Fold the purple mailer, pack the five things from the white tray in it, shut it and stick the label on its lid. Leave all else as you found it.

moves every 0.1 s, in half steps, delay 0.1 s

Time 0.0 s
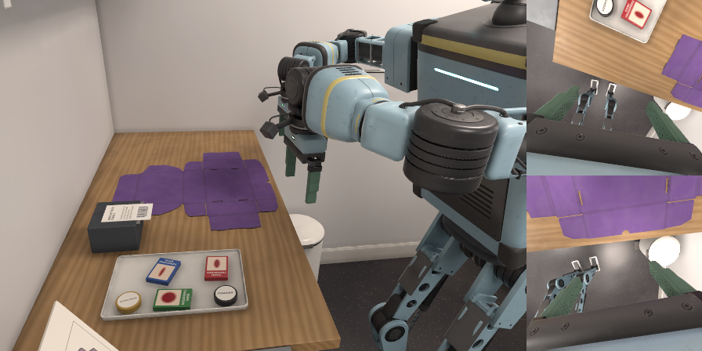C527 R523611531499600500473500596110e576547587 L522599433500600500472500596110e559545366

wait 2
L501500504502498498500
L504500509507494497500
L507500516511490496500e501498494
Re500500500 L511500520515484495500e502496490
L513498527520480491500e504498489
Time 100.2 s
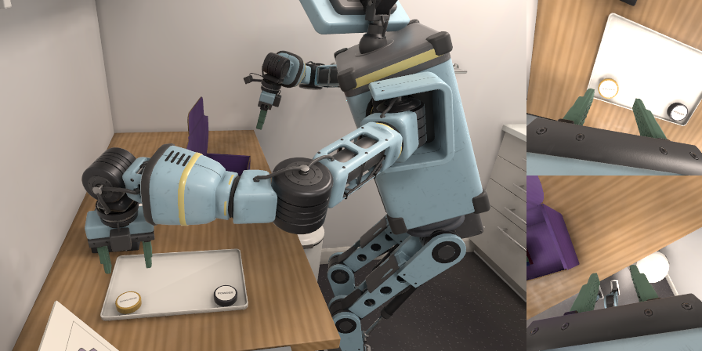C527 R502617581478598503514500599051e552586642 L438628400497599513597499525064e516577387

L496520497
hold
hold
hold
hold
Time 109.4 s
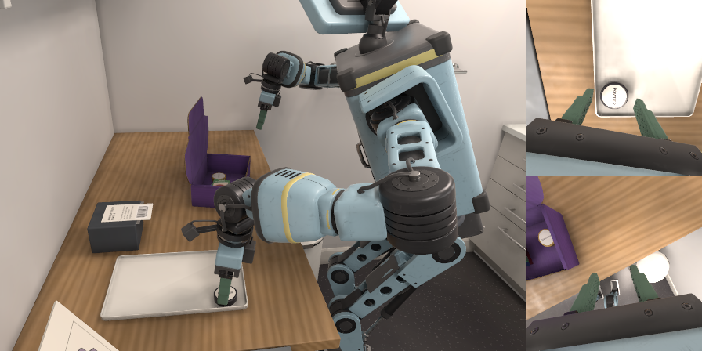C527 R502617581478598503514500599051e552586642 L485645404488599501507500600067e554568365

L500516500
L500514500
L500510500
hold
hold
L500504500502500500471
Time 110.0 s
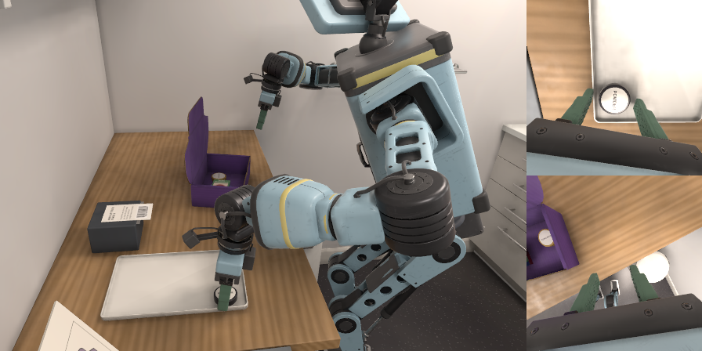C527 R502617581478598503514500599051e552586642 L485648404488599500507501600067e553570366

hold
hold
L502504502500500498500
hold
hold
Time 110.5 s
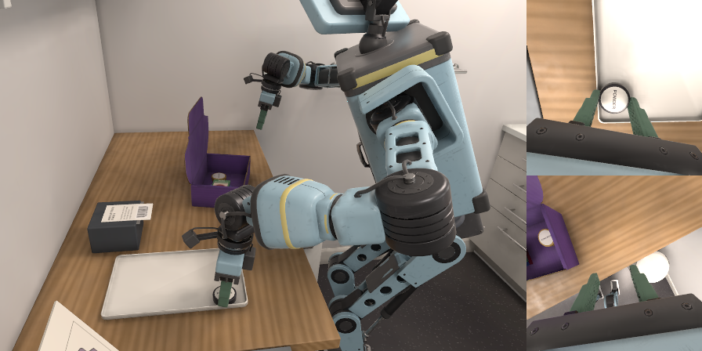C527 R502617581478598503514500599051e553586642 L484648404487599500507501600047e553569366

L502472500
L502438500
L497410504
L497404516
L490418543
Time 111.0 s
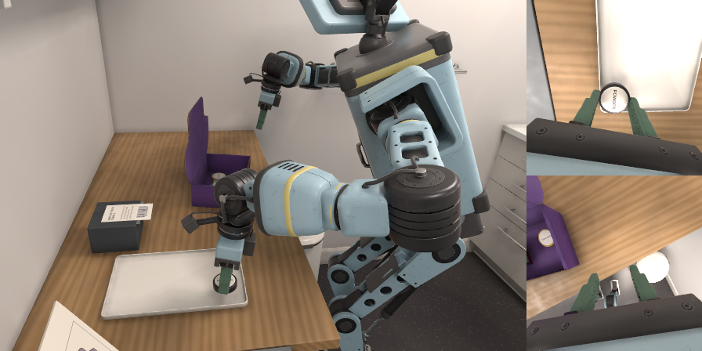C527 R502617581478598503514500599051e552586642 L485637404488599501507500600047e556567365

L485442572
L478472600e420532526
L473490617e404536538
L471496629
L474498632
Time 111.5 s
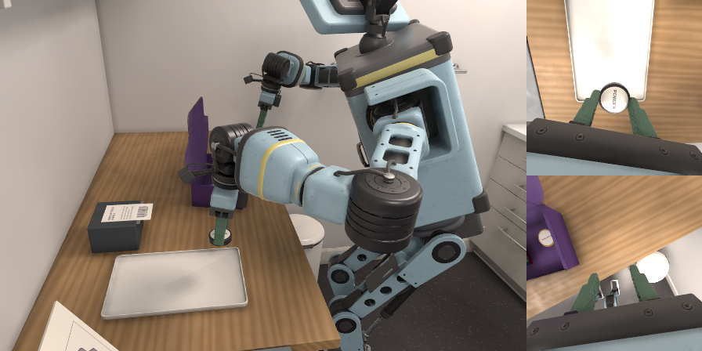C527 R502617581478598503514500599051e552586642 L480623425488599501507500600047e540572370

L478498636
L483500639e399528589
L491502641
L497502640
L506504639
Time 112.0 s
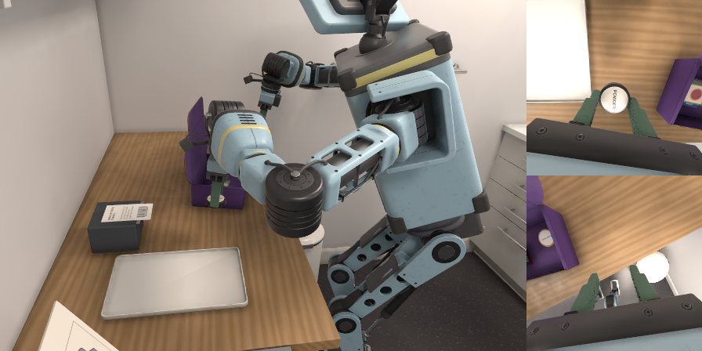C527 R502617581478598503514500599051e552586642 L475623459488599501507500600047e512581393

L508502636
L511504632e449506617
L514504628e459502615
L514504626e469502616
L514504628e478502620
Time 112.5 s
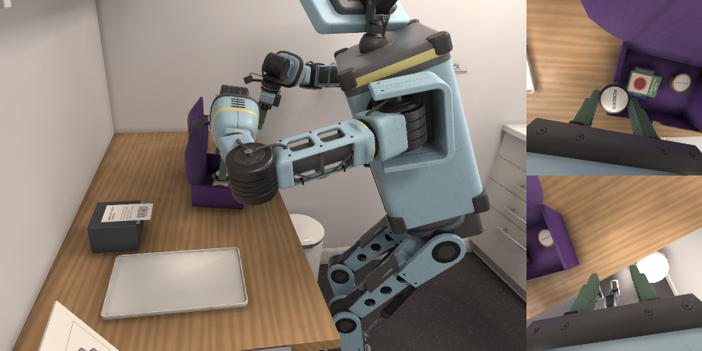C527 R502617581478598503514500599051e552586642 L476624499488599500507500600047e496585425

L512504626e489498620
L511512618e498500613
L508538589
L504566556
L502584525
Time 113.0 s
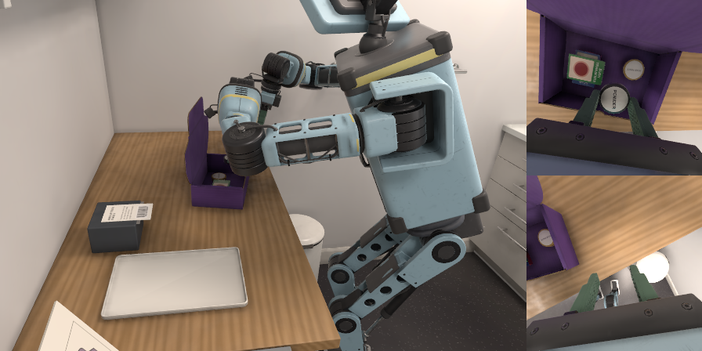C527 R502617581478598503514500599051e552586642 L479628530488599500507501600047e493586455

L499586506
L500572498
L500550498500500500515
L500526500500500500508
L500508500
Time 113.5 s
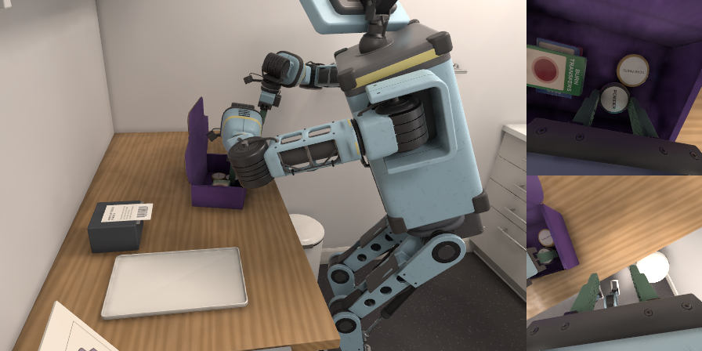C527 R502617581478598503514500599051e553586642 L480648533488599501507500600054e497596457

hold
hold
hold
L500464500e490476498
L500426498
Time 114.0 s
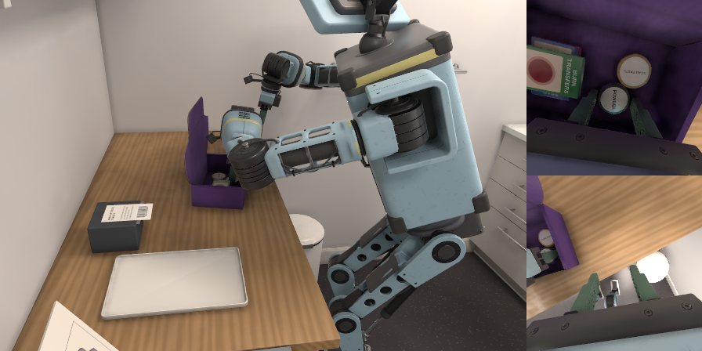C527 R502617581478598503514500599051e553586642 L480648533488599501507500600055e497596457

L501402494
L507398483500500502497
L518410455499500504500e483446458
L531432428499500504500e482440430
L535450421499500506500e488436421
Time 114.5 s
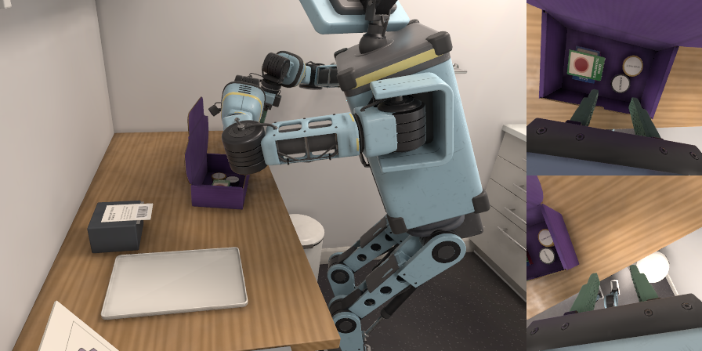C527 R502617581478598503514500599051e553586642 L482624527485599501507500600052e493584453

L533462431499500504500e496454434
L522478459500500502500e499476459
L507496485500500500497
L500502498498500500497
hold
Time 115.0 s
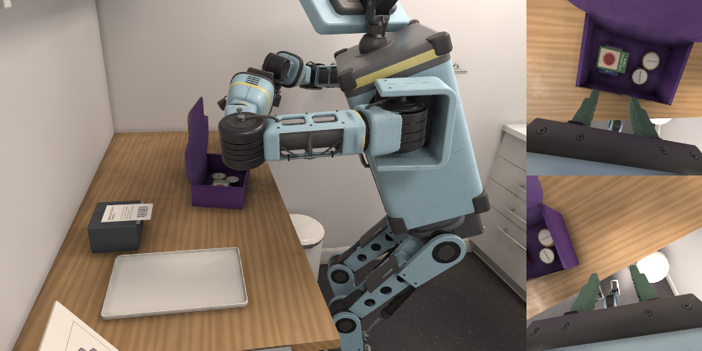C527 R502617581478598503514500599051e553586642 L488617515482598502507500600049e491575439

L500500500
hold
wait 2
B496501502
B483504509
B468508517
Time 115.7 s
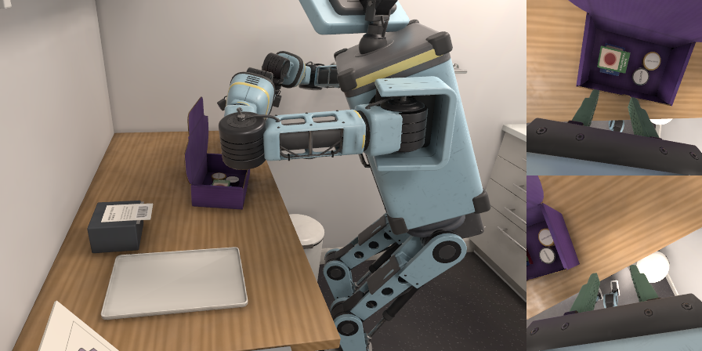C527 R502617580478598503513500599051e553586641 L489617514483598501507501600049e492574439

L509496496502500500500 B458511522
B456512522
B464510518
B481505510
hold
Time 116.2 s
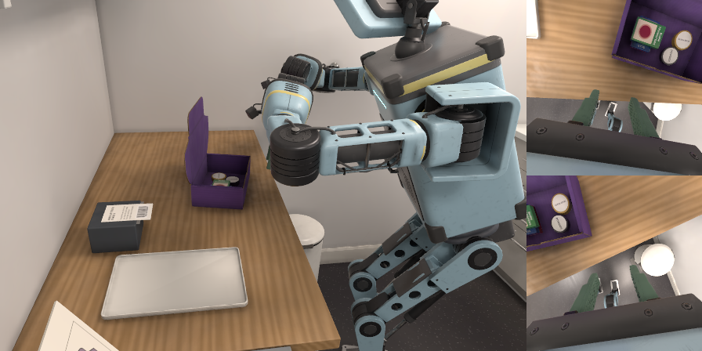C527 R517616565478597501507500600051e562586630 L508616498482598500500500600049e516575423

hold
hold
hold
hold
hold
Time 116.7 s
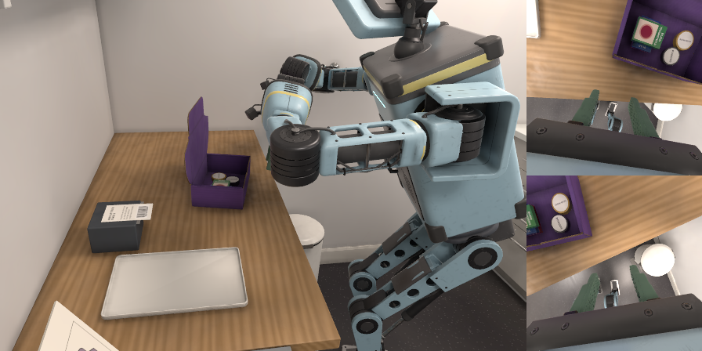C527 R517617565478598501506500600051e562586630 L508617498483598500499500600049e517575423

hold
R485504495500500502500 L484480509493526505500
R472508489501500506497 L469460517486554510500
R462510485501500508500 L459448523484568511500
R458512482501500508500 L455448522482574511500
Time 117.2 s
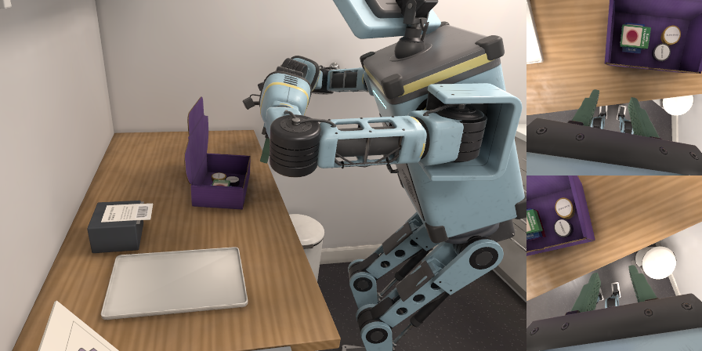C527 R514618564476597501506500600048e561587628 L505612500479598499519505598049e516571425

R455512482501500508500 L451442526479578513500
R455512482500500510497 L446442527479578513503e500448524
R456512482500500510500 L440442530479576513500e502450525
R456512482501500508500 L434444531479572513503e503456529
R455514482501502508500 L423448535480564511500e503464537
